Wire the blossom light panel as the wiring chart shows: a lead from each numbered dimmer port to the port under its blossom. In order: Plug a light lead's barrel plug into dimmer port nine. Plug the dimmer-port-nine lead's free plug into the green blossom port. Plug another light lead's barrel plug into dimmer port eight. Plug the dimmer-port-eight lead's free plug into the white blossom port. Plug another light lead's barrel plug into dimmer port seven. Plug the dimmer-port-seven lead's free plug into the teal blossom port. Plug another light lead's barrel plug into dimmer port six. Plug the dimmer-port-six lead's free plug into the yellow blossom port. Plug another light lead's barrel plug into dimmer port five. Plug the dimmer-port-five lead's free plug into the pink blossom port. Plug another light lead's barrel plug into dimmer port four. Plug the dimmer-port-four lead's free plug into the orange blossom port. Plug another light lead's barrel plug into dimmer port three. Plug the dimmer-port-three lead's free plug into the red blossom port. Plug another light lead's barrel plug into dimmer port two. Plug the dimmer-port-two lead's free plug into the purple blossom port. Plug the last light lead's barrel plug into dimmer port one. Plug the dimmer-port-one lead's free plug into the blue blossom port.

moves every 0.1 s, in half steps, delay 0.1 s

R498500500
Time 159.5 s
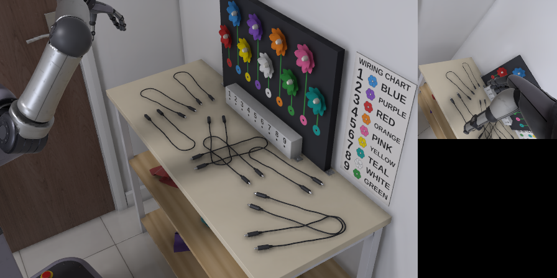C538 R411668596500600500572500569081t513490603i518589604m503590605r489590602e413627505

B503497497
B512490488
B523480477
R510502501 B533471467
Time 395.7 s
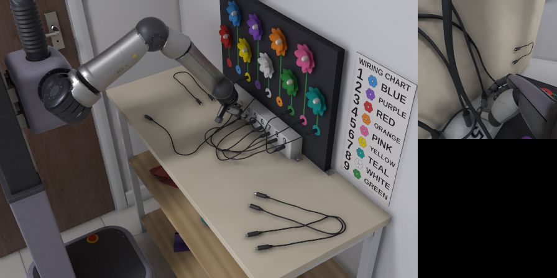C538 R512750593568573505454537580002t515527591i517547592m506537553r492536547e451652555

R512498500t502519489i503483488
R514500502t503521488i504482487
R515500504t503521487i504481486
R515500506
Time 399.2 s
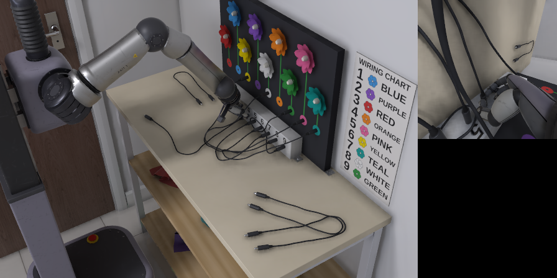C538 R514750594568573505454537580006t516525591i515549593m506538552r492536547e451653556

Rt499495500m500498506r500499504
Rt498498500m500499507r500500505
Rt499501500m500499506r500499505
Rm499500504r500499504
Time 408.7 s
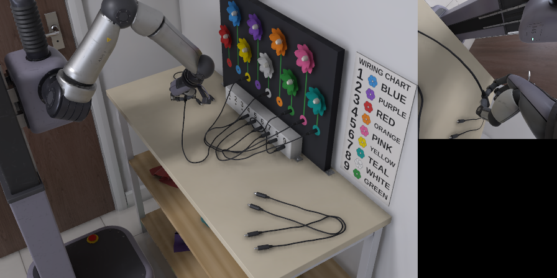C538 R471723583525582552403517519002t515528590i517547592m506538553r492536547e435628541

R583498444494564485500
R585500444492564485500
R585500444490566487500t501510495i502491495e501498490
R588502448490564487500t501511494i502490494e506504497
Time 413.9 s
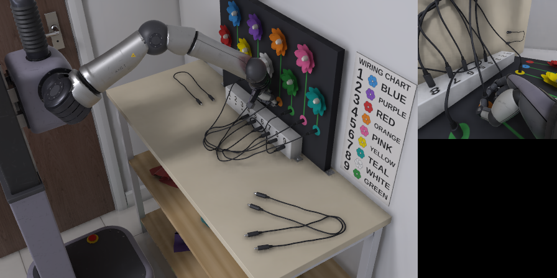C538 R535728577567574504454537581002t515528591i516547592m506538553r492536547e453653552

R508494503
R511494505
R515496504
R515498506
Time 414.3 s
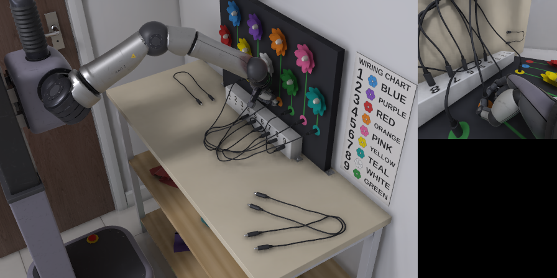C538 R536727577567574504454537581002t516528590i516547592m506538553r492536547e453654552

R513500506
R513498508
R515496510
R515496510
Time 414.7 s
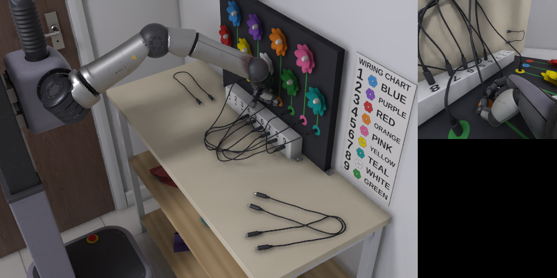C538 R537728578567574504454537581001t516528590i516548592m506538553r492536547e454655552

R513494508
R513492506
R515492506
hold
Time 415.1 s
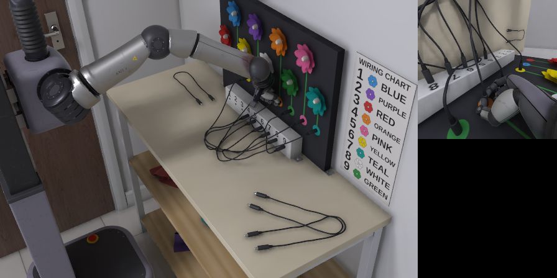C538 R538728578567574504454537581001t517529590i516548592m506538553r492536547e454656552

R513494504
R513496506
hold
R511494507
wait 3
R503496506
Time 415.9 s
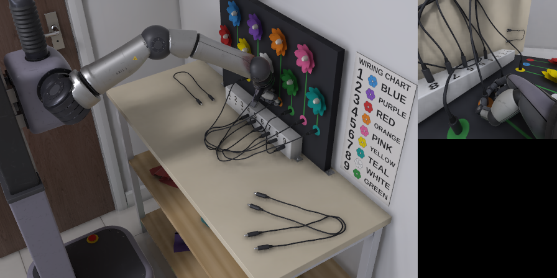C538 R538728578567574504454537581001t517529590i516548592m506538553r492536547e454656552

R497496504
R492496503
R490496501
hold
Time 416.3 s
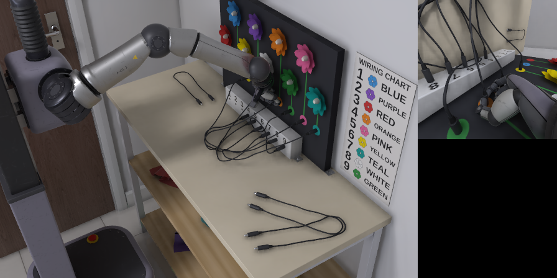C538 R538728578567574504454537581001t517529590i516548592m506538553r492536547e453654552

hold
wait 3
Rt501510495i502489494
Rt501500500i500499500
Rt500498500i500502500
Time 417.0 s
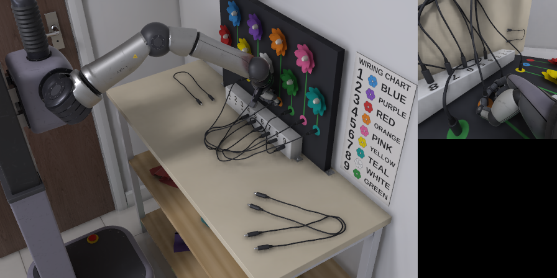C538 R537728578567574504454537581001t516529591i516548593m506538553r492536547e453654552

Rt500497500i500503500
Rt500497499i500504499
Rt499493499i499508499m500499502r500499502
Rt499495500m500499506r500499504
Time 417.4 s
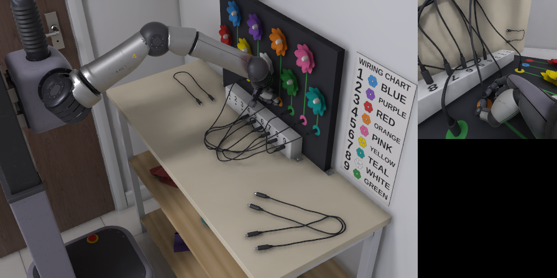C538 R537727578567574504454537581007t516525590i516552592m506538553r492536547e453654552

Rm500498506r500499504
Rt499500501i499501500m500500505r500499505
Rm500500504r500499505
hold
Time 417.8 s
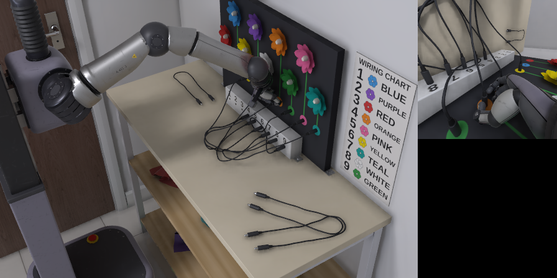C538 R537727578567574504454537581013t515521591i514558592m506536559r492534552e453654552

Rm500500502
R496496501
R494492503
R490484503e493486495
R480476503
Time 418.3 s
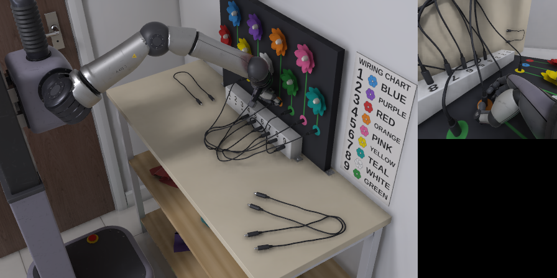C538 R537727578567574504454537581013t515521591i514557592m506536562r492534555e453653552

R467468496
R450466487
R434464473
R418464457
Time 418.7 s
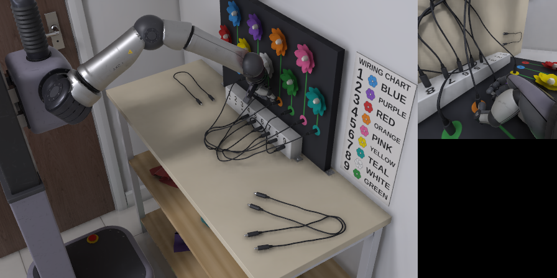C538 R531722577568574504455537581013t515521591i514557592m506536562r492534555e447644551

R412464447
R414464445e442426461
R422468448e447440463
R435472454e453452468
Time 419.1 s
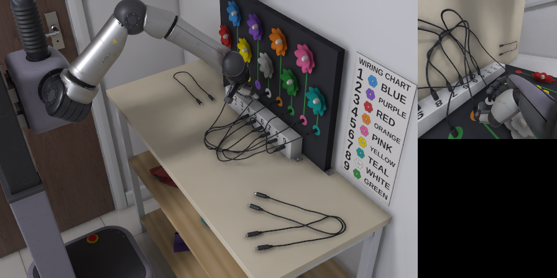C538 R517716568568573504455537581013t515521591i514557592m506536562r492534555e437631545

R449480464e463466477
R462484475
R474490485
hold
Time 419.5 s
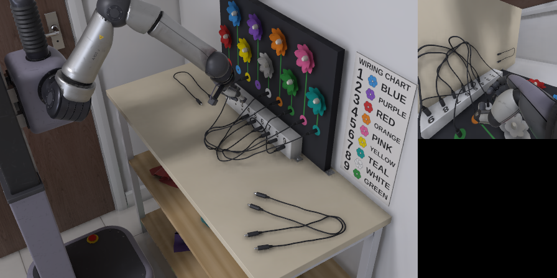C538 R508713562568573504454537581013t515521591i514557592m506536562r492534555e432626541

R494496497
hold
hold
R498498502
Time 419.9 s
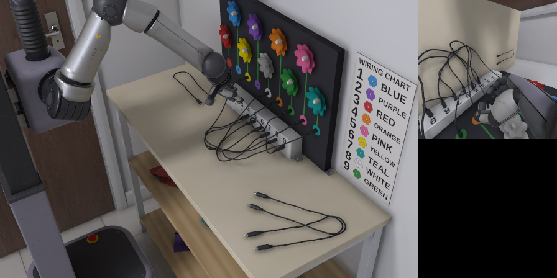C538 R507712561567574504454537581013t515521591i514557592m506536562r492534555e431625541

B499504500
B498515500
B495530500
B493544500
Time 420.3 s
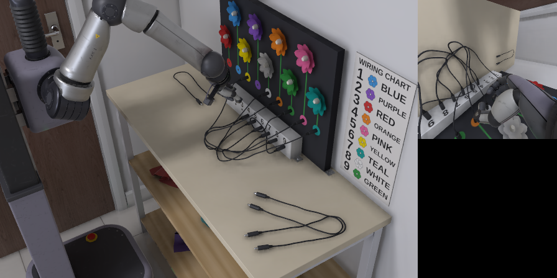C538 R504713565567574505454537581013t515521591i514557592m506536562r492534555e427625546

B492553500
B492556500
B492553501
B493544501
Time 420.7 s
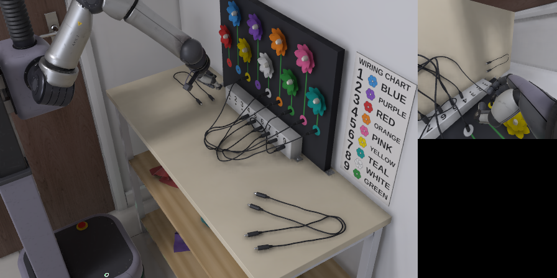C538 R489712585568574504454537581013t515521591i514557592m506536562r492534555e413625564

B495532500
B497516500
hold
hold
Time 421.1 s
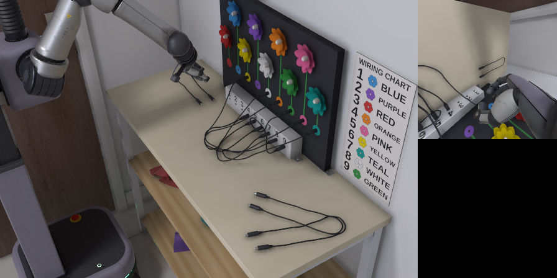C538 R483712592568574504454537581013t515521591i514557592m506536562r492534555e407625571

hold
hold
hold
hold
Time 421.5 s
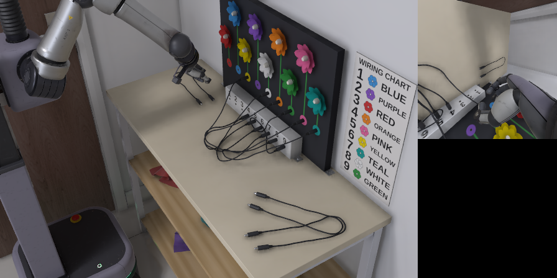C538 R483712591567574504454537581013t515521591i514557592m506536562r492534555e408625570

hold
hold
Re502498484
Re505496463
